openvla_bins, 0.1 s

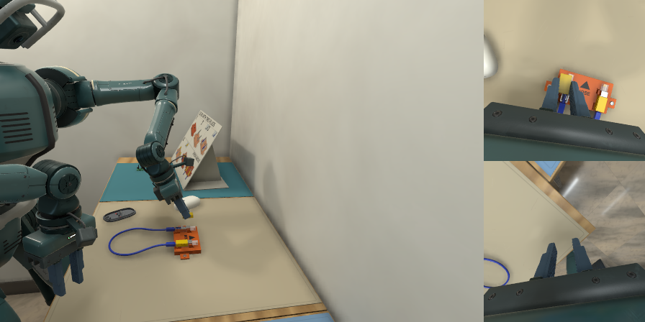R -328 230 589, -6 95 31, -39 26 -89, 28. L -170 155 937, 39 83 40, 29 31 -91, 18. Base. Camera 508, 7 -95 -30

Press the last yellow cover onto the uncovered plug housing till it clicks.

128 128 128 128 128 128 65 126 133 127 128 130 128 1 128 128 128
